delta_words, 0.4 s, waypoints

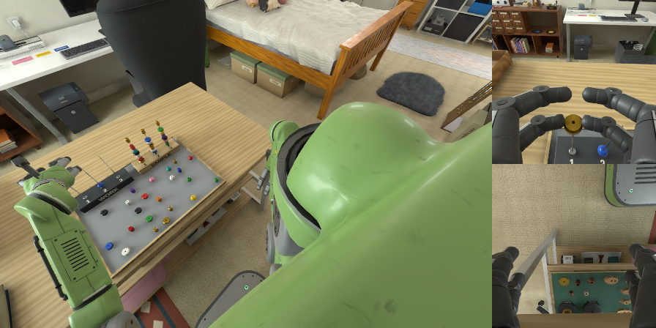R 115 679 428, 0 100 0, -68 0 -73, 126, tips 18 -74 147, 18 74 147, -18 74 147, -18 -74 147. L -578 488 331, -67 41 63, 69 0 73, 10, tips 18 16 129, 18 -10 129, -18 -18 131, -18 17 131. Base. Camera 675, 0 81 59, 100 0 0

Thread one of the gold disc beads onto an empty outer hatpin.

R right 0 L right 1 down 46 tipaway 1 tipleft 2i500500500m500505497r500495498 B500500500
